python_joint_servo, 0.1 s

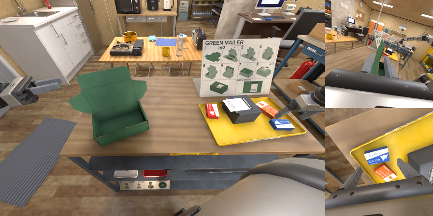R joints 71 113 -100 83 103 -53 -8, 202 -678 920, 17 -8 -98, 44 90 0, 99. L joints 61 17 -9 29 106 -101 96, 591 158 1079, 0 -100 0, -99 0 11, 30. Torso joints 466. Base. Head -24 47. Camera 113 -32 1339, 62 -28 -73, -41 -91 0
right.servo_j([1.235, 1.965, -1.740, 1.456, 1.799, -0.926, -0.131])
right.gripper.move(0.099)
left.servo_j([1.063, 0.299, -0.159, 0.508, 1.852, -1.756, 1.679])
left.gripper.move(0.030)
torso.move(0.466)
base.move(0.000, 0.000, 0.000)
head.move(-0.418, 0.819)

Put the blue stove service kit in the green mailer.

right.servo_j([1.244, 1.915, -1.840, 1.405, 1.843, -0.839, -0.181])
left.servo_j([1.064, 0.299, -0.160, 0.507, 1.851, -1.756, 1.678])
